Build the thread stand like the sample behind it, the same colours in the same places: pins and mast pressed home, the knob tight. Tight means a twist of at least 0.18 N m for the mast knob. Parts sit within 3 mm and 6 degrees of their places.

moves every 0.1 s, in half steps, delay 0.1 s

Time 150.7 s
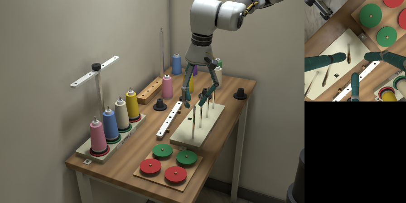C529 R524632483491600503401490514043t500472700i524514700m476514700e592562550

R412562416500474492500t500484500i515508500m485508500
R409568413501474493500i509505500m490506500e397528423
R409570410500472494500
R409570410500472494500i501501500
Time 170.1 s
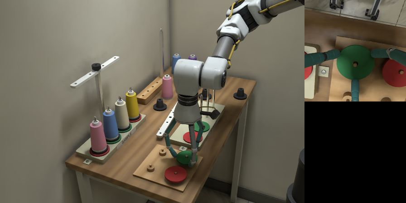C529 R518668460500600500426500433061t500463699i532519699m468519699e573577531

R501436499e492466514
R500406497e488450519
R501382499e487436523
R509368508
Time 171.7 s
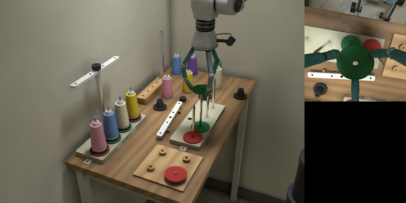C529 R534628505500600499426499432061t500463699i532519699m468519699e610548558

R493528570e536502506
R496530534
R499520513
hold
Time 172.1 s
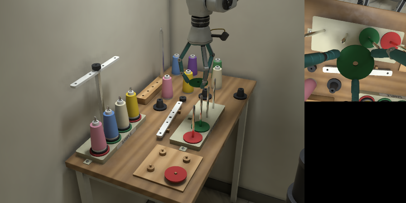C529 R533631517500600499426500432061t500463699i532519699m468519699e614548559

hold
hold
hold
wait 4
R520498499
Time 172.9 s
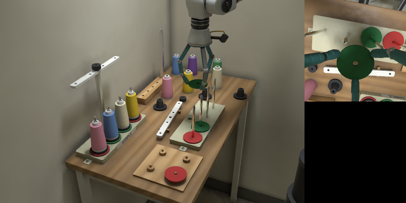C529 R533632517500600500426500433061t500463699i532519699m468519699e614548559

R538498503
R555498508
R558500508
R543506507
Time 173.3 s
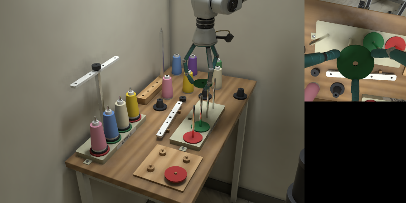C529 R539632518500600500426500433061t500463699i532519699m468519699e619548559

R527512503
R511522500
R506530497
R503540497
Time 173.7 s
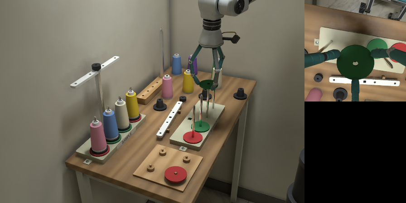C529 R543634519500600500426500433061t500463699i532519699m468519699e624548560

R500550497
R500574500
R500600500
R500620500e494546489
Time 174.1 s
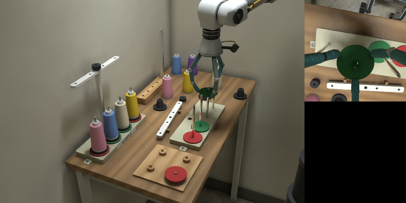C529 R543643519500600500426500432061t500463699i532519699m468519699e624552559

R501626499
R501608499
R503584497t500506499i492495498m509496498
R503552497t500502500i497498500m503499500
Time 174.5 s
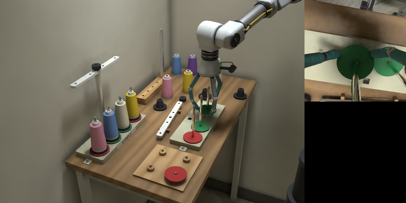C529 R543664520500600499426500433061t500463699i533519699m468519699e621561556

Rt500499500i501500500m499500500
R500508497t500499500i501501500m499500500
R500502497t500498500i502501500m498501500
Rt500498500i502501500m498501500
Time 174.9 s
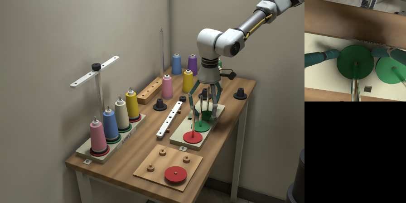C529 R543667520500600500426500432065t500462699i534520700m466519700e621563556

Rt500494500i504503500m495503500
Ri504503500m495503500
Rt500496500
R500492497
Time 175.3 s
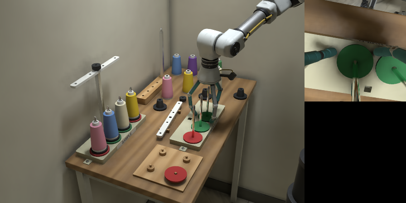C529 R543668520500600500426500433076t500456699i538522700m462522700e621563556

R500472497i501500500
R500444497
R500406497
R501378499
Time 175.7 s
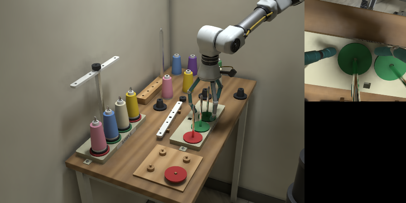C529 R543663519500600500426500433077t500455699i539523699m461523700e621562556

R500360497e519436518
R500354494e513434515
R493366478e495440512
R484386455t500498500i502501500m498501500
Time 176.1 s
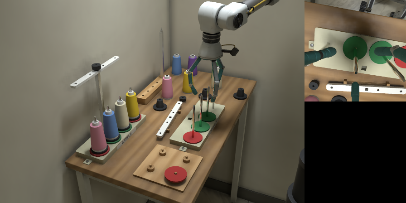C529 R543639519499600500426499433077t500455699i539522699m461523700e624551559

R469434422
R455480396
R446516376
R443532368
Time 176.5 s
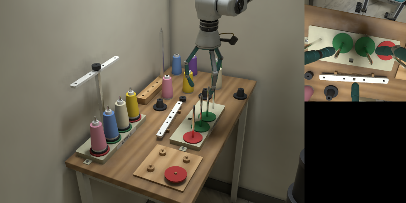C529 R537632505500600500426500432081t500453699i541523699m459524700e611551558

R444536366
R445538365e381546449
R443538365e383546441
R442538365e386546432
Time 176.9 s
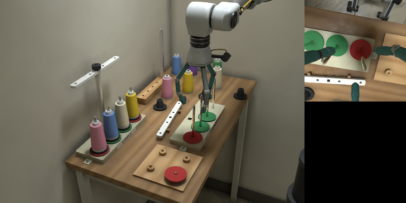C529 R529638487500600500426500433081t500453699i541523699m459524700e595556552

R442538365e390544425
R445538365
R445536365
R444536366
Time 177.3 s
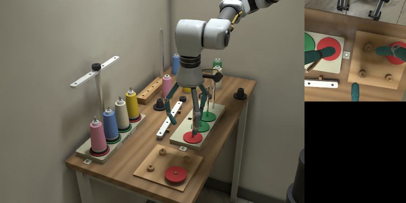C529 R518645464500600500426500433081t500453699i541523699m459524700e572565537

R445542368
R449546376
R461554404
R475556436
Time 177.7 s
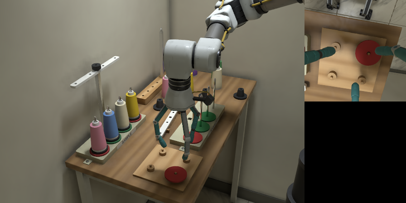C529 R511651446501600500426501432081t500453699i541523699m459524700e562570525

R488544469
hold
hold
hold
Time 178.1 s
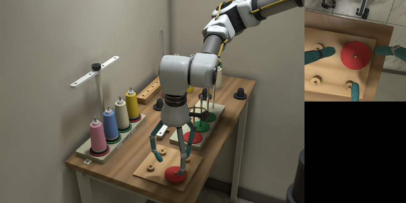C529 R508658441500600500426500433081t500453699i541523699m459524700e558575517

hold
hold
R501520496
R501540496
R501558496e504520487
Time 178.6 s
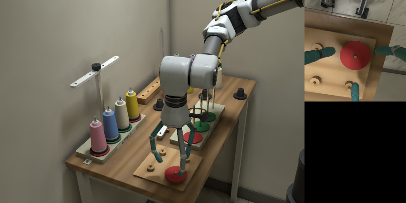C529 R508660441500600500426500433081t500453699i541523699m459524700e559577517

R501558496t500503500i498499500m502499500
R500544497501498501500t500508500i493496500m507496500
Rt500512500i490494500m510494500
Rt500510500i490494500m510494500
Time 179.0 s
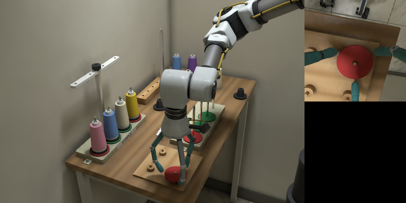C529 R509668441500600500427500432066t500461699i534520699m465520700e559579515

Rt500504500i495497499m505497499
Rt500507499i491495498m510494498
hold
hold
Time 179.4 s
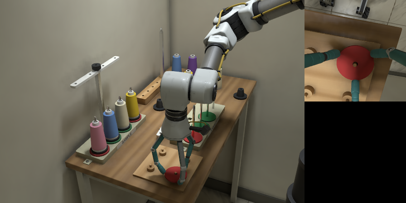C529 R509668441500600500427500432062t500463699i532518699m467519700e559579515

hold
hold
R500502500
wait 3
R501492499
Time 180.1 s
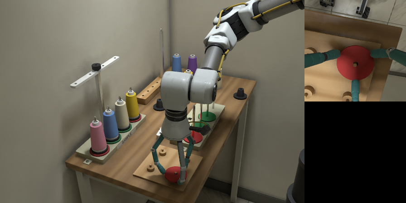C529 R509669441500600500427500432061t500463699i532518699m467519699e559579515

R501480499
R500458500
R499436507
R496424540
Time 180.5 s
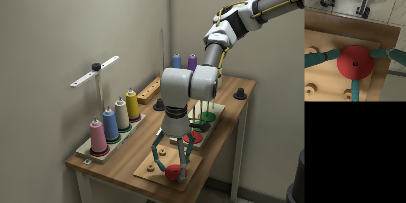C529 R509665441500600500427500432061t500464699i532518699m467519699e559578516

R494424577
R492432612
R489444632
R488450639
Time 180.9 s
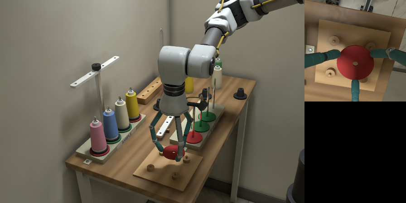C529 R507654453499600500427500432061t500464699i532518699m467519699e562572524

R488454642e558446578
R493454640
R497454642
R510452640
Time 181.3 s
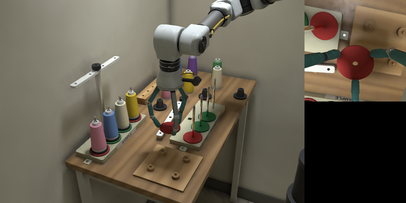C529 R506646479500600500427500432061t500464699i532518699m467519699e574562540

R528452638m509493498
R549452630
R567452625
R582452614e620458559
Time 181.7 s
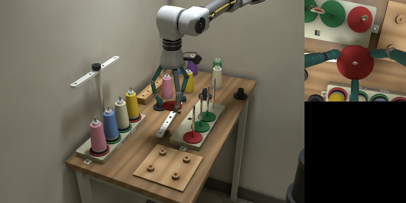C529 R512639500499600500427500432061t500463699i532518699m467518699e589556550

R593452608e625452553
R599454602
R603456601
R603458601
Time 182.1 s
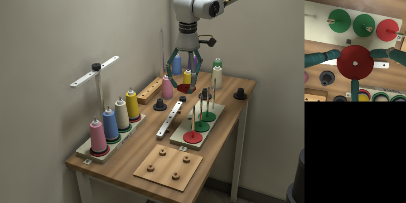C529 R526632518499600500427499432061t500464699i532518699m467518699e609548558

R598464597t500507498m510495498
R579492576t500508499i492495499m508497499
R554516550t500499501i501501502m499502502
R528524526t500501502i499500502m501500502
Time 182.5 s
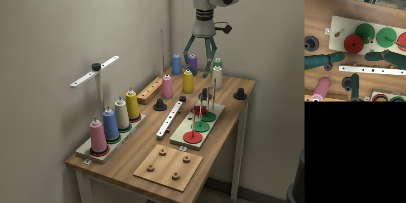C529 R540629532499600500427499432037t500474698i521512698m479512698e627545560

R510516510t500502502i499499502m501500502
Ri496498500m503498500
Rt500505500i495497500m504498500
Rt500506500i495497500m504497500
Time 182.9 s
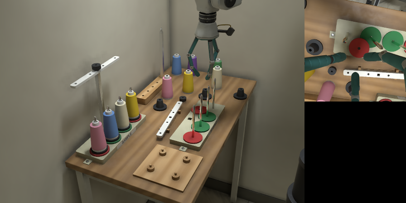C529 R541632533500600500427500432035t500475700i520512700m479512699e628546560

Rt500506500i496497500m504498500
Rt500506500i495497500m504498500
Rt500506500i495497500m504498500
Rt500506500i495498500m504498500
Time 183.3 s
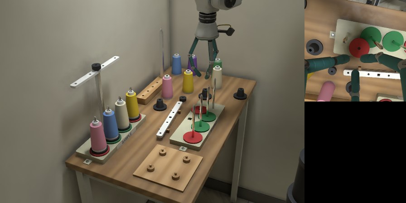C529 R541632533500600500427500432019t500484700i513507700m485509699e628546560

Rt500506500i495498500m504498500
Rt500506500i495497500m504498500
Rt500506500i496497500m504497500
Rt500506500i496497500m504497500
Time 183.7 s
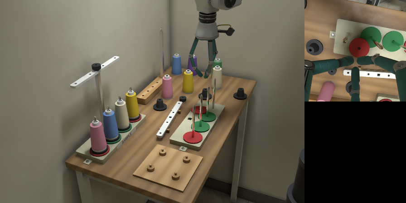C529 R541632533500600500427500432005t500492700i507504700m490506699e628546560

Rt500505500i495497500m504497500
R501484496500506500500t500492500i506503500m497502500
R501462496500516500500t500486499i511506499m491505500
R500440497500530500500t500482499i515509499m486508500
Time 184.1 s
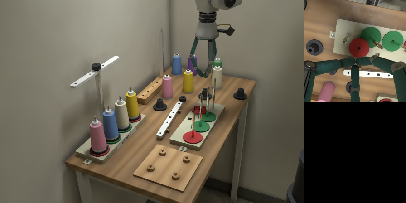C529 R541631533500600500426500433007t500490700i508505700m491505699e628546560

R500424497500540500500t500483500i516509500m485509500
R500428497500546500500t500483500i515509500m485509500
R498442496500548500500t500483500i515509500m485509500
R495470493500548500500t500484500i515508500m485509500
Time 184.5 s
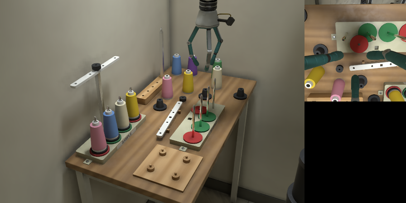C529 R541620533499600500413500450053t500466700i528516700m472516700e629543560

R493500490500548500500m490506500
R488530489500548500500t500495500
R488558489499548499500
R488572489500548500500e484526496
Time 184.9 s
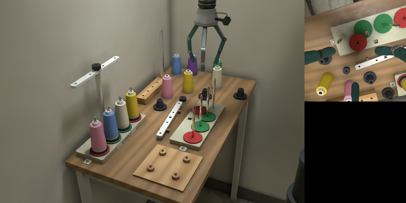C529 R540622532500600500403500478080t500453700i540523700m460523699e627544560

R491574489500546500500
R493574490500542500500
R495584493500538500500
R497600494500530500500
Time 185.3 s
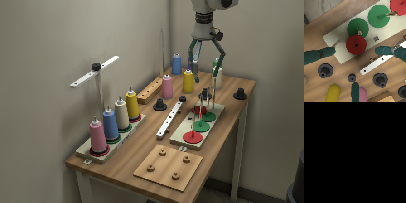C529 R538633531500600500400500499080t500453700i540523700m460523699e625547560

R498616496
R501616496
R501602496
R501574496
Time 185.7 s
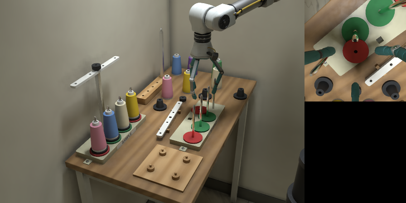C529 R538652531501600500400501510080t500453700i540523700m460523699e622557558

hold
R503518497
hold
hold
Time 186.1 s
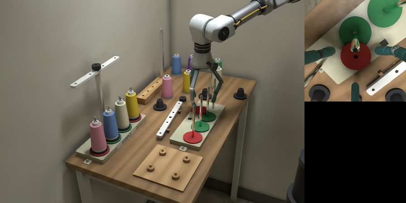C529 R538658531500600500400500510080t500453700i540523700m460523699e622559557

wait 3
R500496497
hold
hold
R500514497
R500530497e494508497
R500544497
